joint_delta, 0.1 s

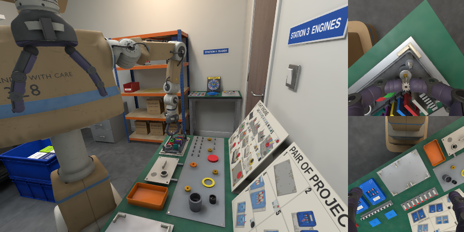R joints 134 -10 -91 85 -84 44 97, 285 10 1228, 0 0 -100, 0 100 0, 126, tips 0 -74 146, 0 74 147. L joints 29 98 -130 109 11 -11 -12, -37 547 824, 0 0 -100, 8 100 0, 5, tips 0 11 129, 0 -10 130. Torso joints 604. Base. Camera 674 -28 1287, -72 60 -34, 66 75 -7

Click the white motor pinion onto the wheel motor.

R500501501502500500501500 L479494513501509494503495t500493496i500512493 B500500500
